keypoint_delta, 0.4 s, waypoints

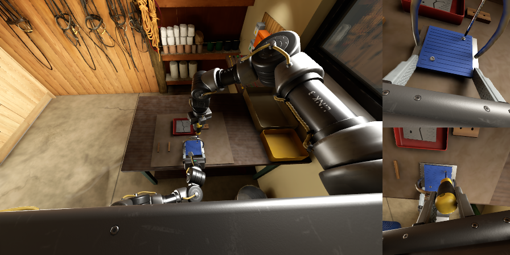R 41 605 422, 0 100 1, 93 0 36, 32. L 15 786 336, -4 57 82, 100 -1 5, 101. Base. Head -2 55. Camera 819, 0 82 57, 100 0 0

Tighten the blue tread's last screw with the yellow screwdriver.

R500500499542500499455500501 L500500500490501499509498501 B500500500
